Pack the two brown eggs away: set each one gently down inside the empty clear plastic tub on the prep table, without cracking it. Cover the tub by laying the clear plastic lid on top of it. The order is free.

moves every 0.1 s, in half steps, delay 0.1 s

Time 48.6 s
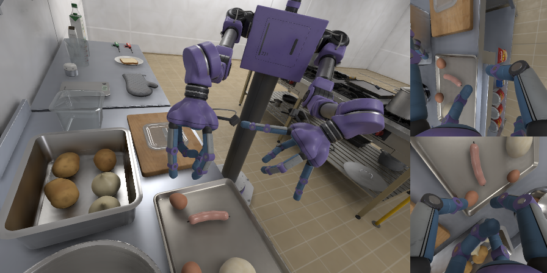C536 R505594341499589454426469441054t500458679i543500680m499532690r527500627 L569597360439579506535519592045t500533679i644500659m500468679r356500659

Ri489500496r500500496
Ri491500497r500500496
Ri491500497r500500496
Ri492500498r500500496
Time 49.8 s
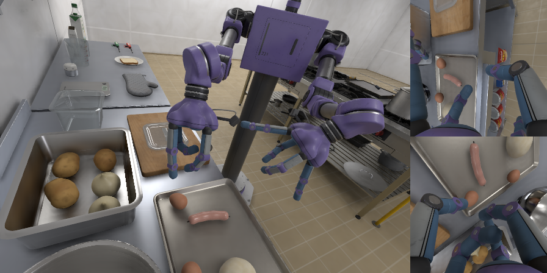C536 R505594341499589454426468441054t500458679i513500669m499532690r526500614 L569597360439579506535519592045t500533679i644500659m500468679r356500659

R499526494i495500498
R499530492i495500497
R500536490i495500497
R498536489498500498500i495500497
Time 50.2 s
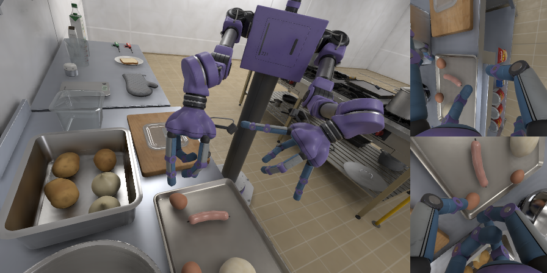C536 R505600339499589454426469441054t500458679i508500667m499532690r526500614 L569597360439579506535519592045t500533679i644500659m500468679r356500659

R498536489i495500498
R498534489i495500498
R500534490i495500498
R499530492i495500497
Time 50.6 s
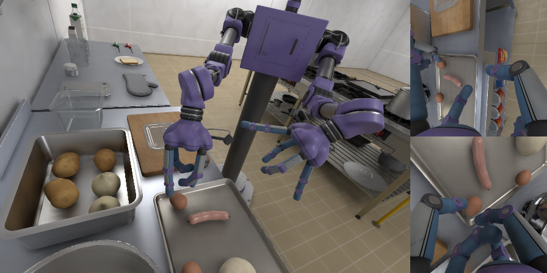C536 R505608337500589454425469441054t500458679i502500664m499532690r526500614 L569597360439579506535519592045t500533679i644500659m500468679r356500659

R499528492i495500497
R501526492i495500496
R501522494i495500497
R501520496i495500497
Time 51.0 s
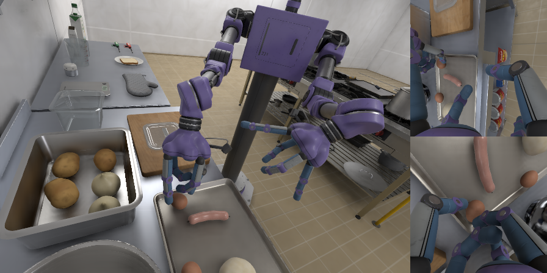C536 R505614335500589454425469441054t500458679i496500660m499532690r526500614 L569597360439579506535519592045t500533679i644500659m500468679r356500659

R501516496i496500497
R502514498i495500497
R502510498i495500496
R502508500
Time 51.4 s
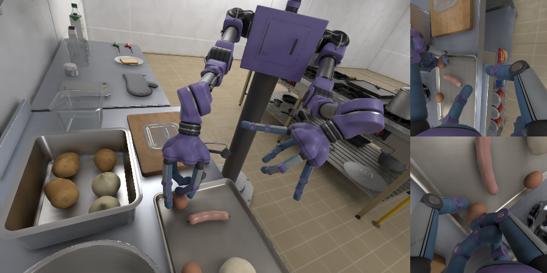C536 R505617335500589454425469441054t500458679i491500657m499532690r526500614 L569597360439579506535519592045t500533679i644500659m500468679r356500659

Ri495500496
hold
R500500500i496500497
hold
Rt500503502i497500498
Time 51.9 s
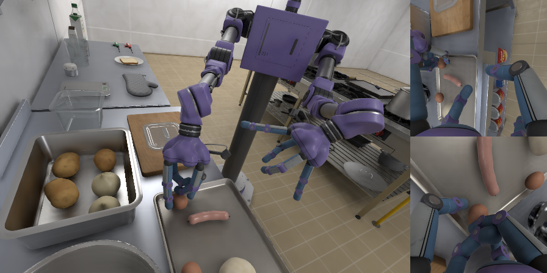C536 R505618335500589454425469441054t500458679i486500654m499532690r525500613 L569597360439579506535519592045t500533679i644500659m500468679r356500659

Rt500504501
Rt500504501
Rt500505501
Rt500504501
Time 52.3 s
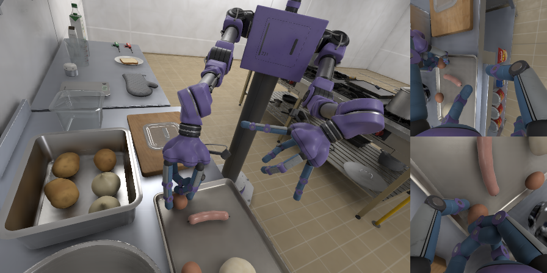C536 R505618335500589454425469441050t500462680i486500654m499532690r525500613 L569597360439579506535519592045t500533679i644500659m500468679r356500659

Rt500504501
Rt500503502
Rt500503502
hold
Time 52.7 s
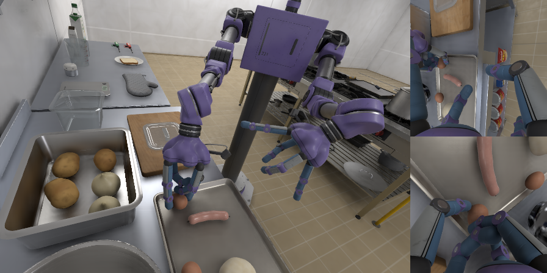C536 R505618335500589454425469441046t500467682i486500654m499532690r525500613 L569597360439579506535519592045t500533679i644500659m500468679r356500659

Rt500507499
Rt500509498
Rt500510497
Rt500511496
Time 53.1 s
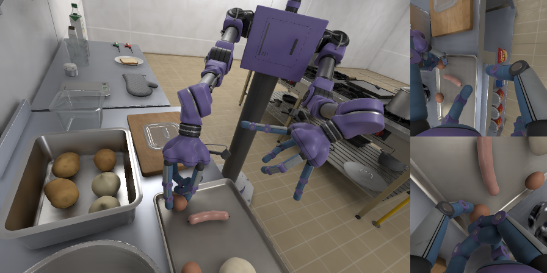C536 R505618335500589454425469441039t500474682i486500654m499533690r525500613 L569597360439579506535519592045t500533679i644500659m500468679r356500659

Rt500511495
Rt500511495
Rt500511495
Rt500511495
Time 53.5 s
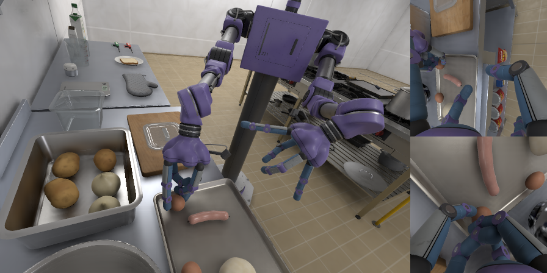C536 R505618335500589454425469441036t500482679i486500654m499538691r525500613 L569597360439579506535519592045t500533679i644500659m500468679r356500659

Rt500511495
R500494500t500511494
R500480500
R498462500
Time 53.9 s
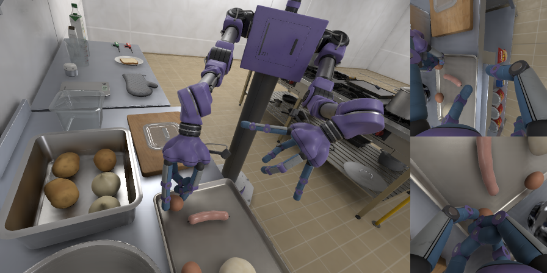C536 R505617335500589454425469441035t500489676i486500654m499543692r525500613 L569597360439579506535519592045t500533679i644500659m500468679r356500659

R496444501500502498500
R489432508503508496500
R477424516505514497500
R466420523505518497500
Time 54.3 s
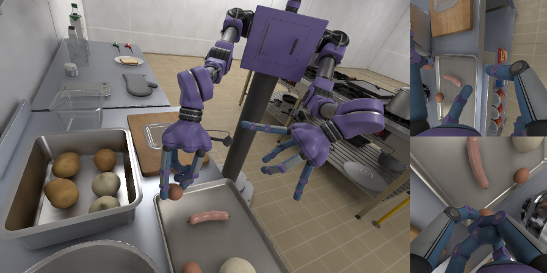C536 R503605336499589454423471444034t500490675i486500654m499544692r525500613 L569597360439579506535519592045t500533679i644500659m500468679r356500659

R454418531505522495500
R445422538507526495500
R436432546509526495500
R429446551509526495500 L496502499
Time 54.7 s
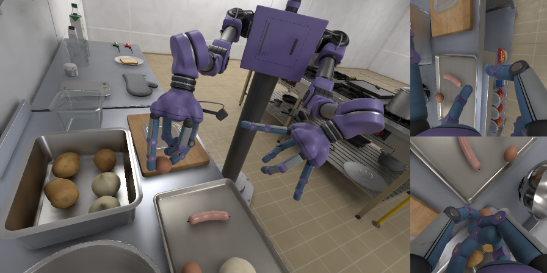C536 R493588343495591458413475456034t500490675i486500654m499544692r525500613 L569597360439579506535519592045t500533679i644500659m500468679r356500659

R420462558507528495500 L488510502
R415476559507528495500 L479516503
R415486561509526495500 L475522504
R415490561509526495500 L469524503
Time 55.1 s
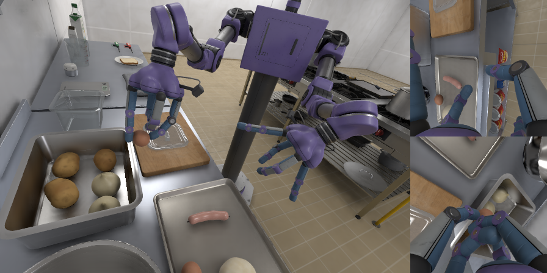C536 R476580356490593464406480473034t500491675i486500654m499544692r525500613 L566600360439579507535519592045t500533679i644500659m500468679r356500659

R415492563509528495500 L463530502
R413494563507528495500 L459532503500502500500
R415496561507526495500 L459534505
R415494561507526495500 L461534506
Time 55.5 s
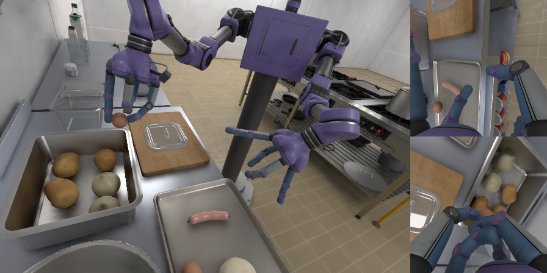C536 R458579370487595471402485492034t500491675i486500654m499544692r525500613 L558606361439579508536519591045t500533679i644500659m500468679r356500659

R415492559507526497500 L463532504
R413494559507528497500 L467530503
R415496561507528495500 L473532502
R415498561505526495500 L479532503
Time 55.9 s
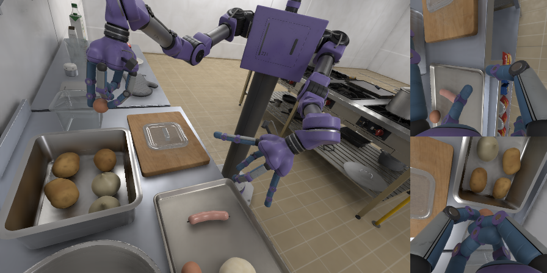C536 R440578383486597478401488511034t500491675i486500654m499544692r525500613 L550613362440579508536519591045t500533679i644500659m500468679r356500659

R413498559505526497500 L486530502
R415498559505526497500 L489526502
R418500557504526499500 L494524501
R422502556504526499500 L496520501
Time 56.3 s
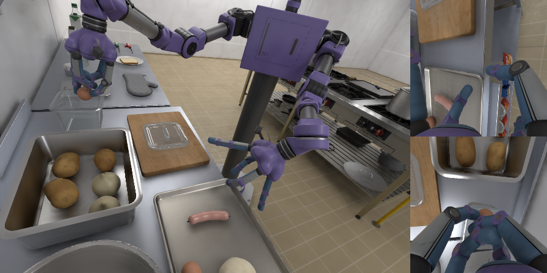C536 R421578396486598485405491530034t500490675i486500654m499544692r525500613 L548619362439579507536519591045t500533679i644500659m500468679r356500659

R428504553502524498500 L496516499
R435504548502520498500 L498510500
R444504543502518498500
R453502537500516498500
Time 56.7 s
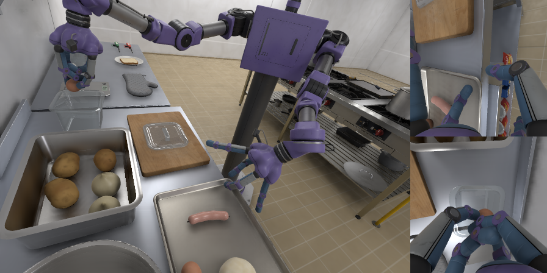C536 R406578407485598489411492545034t500490675i486500654m499544692r525500613 L547622362439579507536519591045t500533679i644500659m500468679r356500659

R460502532500514500500
R470502523500510500500
hold
R498498502
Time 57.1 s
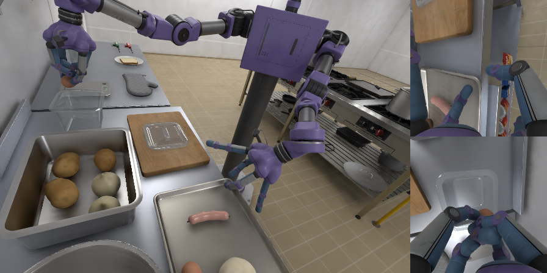C536 R399579413486599490416493553034t500491675i486500654m499544692r525500613 L547622362439579507536519591045t500533679i644500659m500468679r356500659

hold
hold
R504518499 Lt500495500m500504500
R508538499498500498500
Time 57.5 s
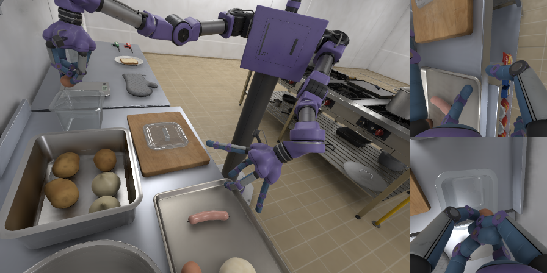C536 R399579413485598490416493553034t500491675i486500654m499545692r525500613 L547622362439579507536519591045t500533679i644500659m500468679r356500659

R510558500497498495500 Lt500495500m500505500
R508570499495498495500 Lt500495500m500505500
R506578499 Lt500495500m500505500
R502582498 Lt500495500m500505500
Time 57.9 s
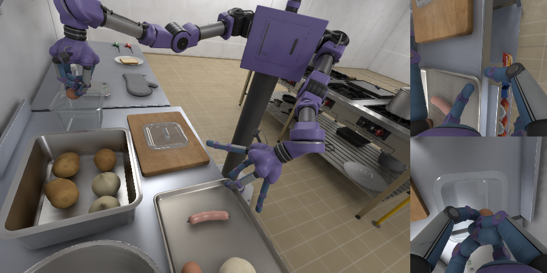C536 R401592413488599488415496552034t500491675i486500654m499545692r525500613 L547622362439579507536519591033t500526679i644500659m500473679r356500659

R500578498 Lt500495500m500505500
R498570500 Lt500495500m500505500
R498558500 Lt500495500m500505500
R498550500 Lt500494500m500505500
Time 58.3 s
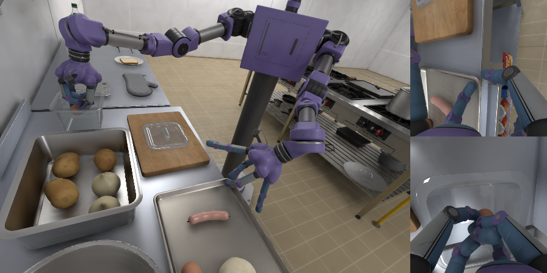C536 R401609413489599488415497552034t500490675i486500654m499544692r525500613 L547622362439579507536519591021t500520679i644500659m500479679r356500659

R498538500 Lt500494500m500501500
R498528502 Lt500494499
R498516500 L500502502t500494499m500500499
Lt500495500
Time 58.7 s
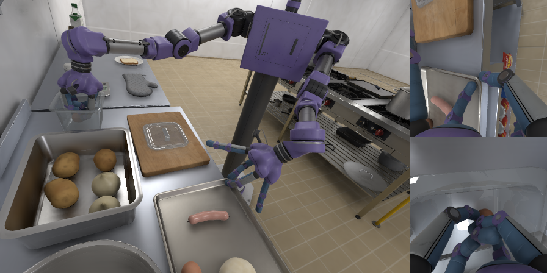C536 R401616413488599488415497552034t500490675i486500654m499544692r525500613 L547622362439579507536519591013t500512679i644500659m500480680r356500659

Lt500496500
L500500500t500497500m500502499
Lt500496497i500500499m500509496r500500499
Lt500490493i497500502m500519490r503500502
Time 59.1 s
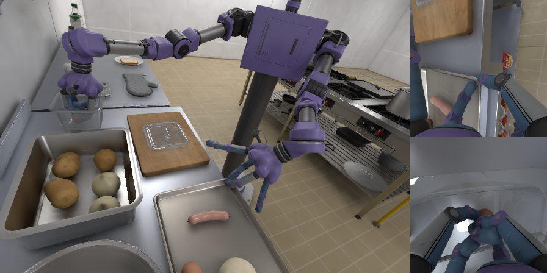C536 R401617413488599488415496552034t500490675i486500654m499544692r525500613 L547622362439579507536519591009t500508679i644500659m500479679r356500659

Lt500485489i494500505m500528483r506500505
Lt500486490i493500505m500527482r507500505
R500500502 Li494500504m500526483r506500504
R500502500 Li496500503r504500503
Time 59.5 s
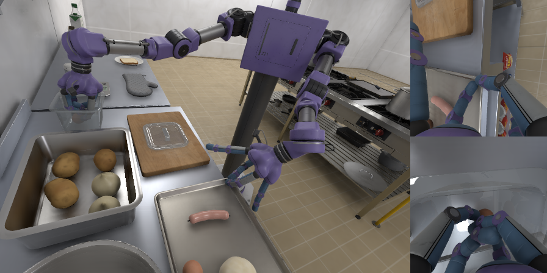C536 R401617413488599488415496552034t500491675i486500654m499545692r525500613 L547622362439579507536519591000t500504676i633500668m500484677r367500668

R500506500500500498500 Li499500501r501500501
R500508500
R500506500
R500506500
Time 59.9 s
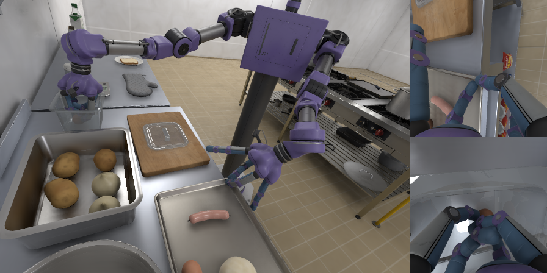C536 R401618413489599488415497552034t500491675i486500654m499545692r525500613 L547622362439579507536519591000t500504676i630500671m500484677r370500671

R500508500
R500500500
Rt500511494
Rt500511494
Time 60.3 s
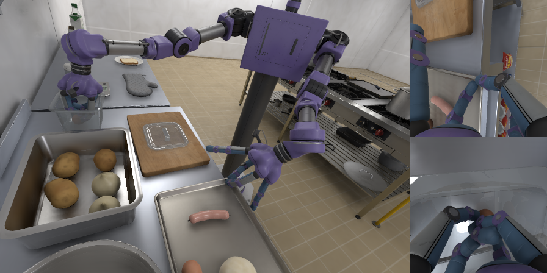C536 R400618413489599488415497552034t500491675i486500654m499545692r525500613 L547622362439579507536519591000t500504676i630500671m500484677r370500671

hold
Rt500510494
Rt500511494
Rt500495502m500499500
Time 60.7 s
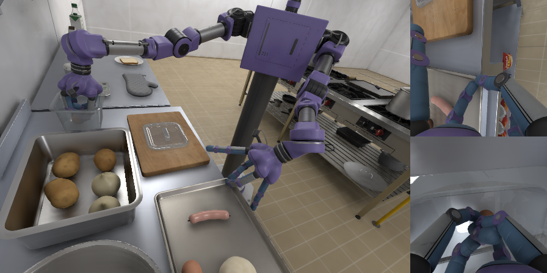C536 R401618413489599488415497552034t500495674i486500654m499548692r525500613 L547622362439579507536519591000t500504676i630500671m500484677r370500671

Rm500499500
hold
Rt500494502
Rt500494502
